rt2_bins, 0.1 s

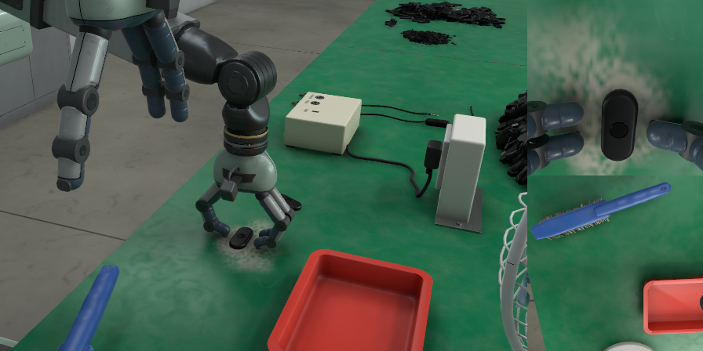R 649 -220 290, 0 0 -100, 0 100 0, 126, tips 0 -75 146, 12 74 147, -12 74 147. L 637 94 1, 0 0 -100, -100 0 0, 41, tips 0 30 129, 12 -29 131, -12 -29 131. Camera 891 -609 475, -27 85 -44, 95 32 4

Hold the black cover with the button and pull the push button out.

0 128 128 128 128 128 128 0 128 128 128 128 128 128 128 128 128 128 128 139 128 128 128 171 128 128 128 128 128 128 128 128 128
